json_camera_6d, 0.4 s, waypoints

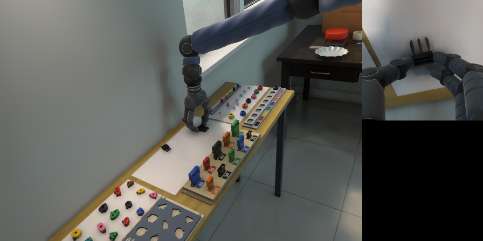R 81 18 1217, 14 83 54, -79 42 -44, 31, tips 0 -28 177, 15 28 178, -15 24 178. Base. Camera 691, -16 -84 -53
{"arm": {"position": [0.081, 0.018, 1.217], "rotation": [0.591, 0.363, -0.720, -0.793, 0.422, -0.439], "gripper": 0.031, "thumb": [0.000, -0.028, 0.177], "index": [0.015, 0.028, 0.178], "middle": [-0.015, 0.024, 0.178]}, "base": [0.000, 0.000, 0.000]}

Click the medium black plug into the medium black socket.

{"arm": {"position": [0.081, 0.016, 1.217], "rotation": [0.592, 0.365, -0.719, -0.793, 0.421, -0.439], "gripper": 0.015, "thumb": [0.000, -0.023, 0.176], "index": [0.015, 0.023, 0.177], "middle": [-0.015, 0.021, 0.177]}, "base": [0.000, 0.000, 0.000]}
